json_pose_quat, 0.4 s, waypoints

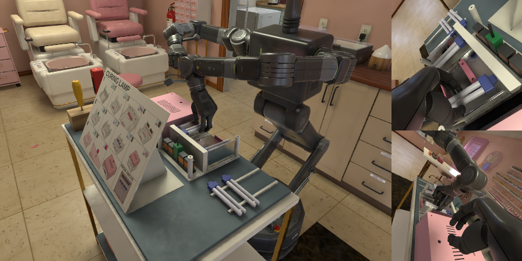R 373 -236 204, 19 37 -91, 41 81 42, 14, tips 15 32 125, 24 61 126, 6 61 125, -10 40 66, -21 40 59. L 447 -31 82, -7 -19 -98, -6 -98 19, 21, tips 14 -30 124, 24 -66 125, 6 -66 125, -11 -43 56, -22 -42 51. Base. Camera 979 609 577, -53 -66 -53, -79 62 2
{"right": {"position": [0.373, -0.236, 0.204], "rotation": [0.050, 0.224, 0.951, 0.209], "gripper": 0.014, "thumb": [0.015, 0.032, 0.125], "index": [0.024, 0.061, 0.126], "middle": [0.006, 0.061, 0.125], "ring": [-0.010, 0.040, 0.066], "little": [-0.021, 0.040, 0.059]}, "left": {"position": [0.447, -0.031, 0.082], "rotation": [0.096, 0.994, -0.035, -0.031], "gripper": 0.021, "thumb": [0.014, -0.030, 0.124], "index": [0.024, -0.066, 0.125], "middle": [0.006, -0.066, 0.125], "ring": [-0.011, -0.043, 0.056], "little": [-0.022, -0.042, 0.051]}, "base": [0.000, 0.000, 0.000]}

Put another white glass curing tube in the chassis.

{"right": {"position": [0.373, -0.235, 0.204], "thumb": [0.015, 0.032, 0.124], "little": [-0.021, 0.039, 0.059]}, "left": {"position": [0.455, -0.032, 0.083], "rotation": [0.092, 0.995, -0.037, -0.033], "gripper": 0.007, "thumb": [0.016, -0.046, 0.119], "index": [0.023, -0.058, 0.123], "middle": [0.006, -0.058, 0.122]}, "base": [0.000, 0.000, -0.001]}
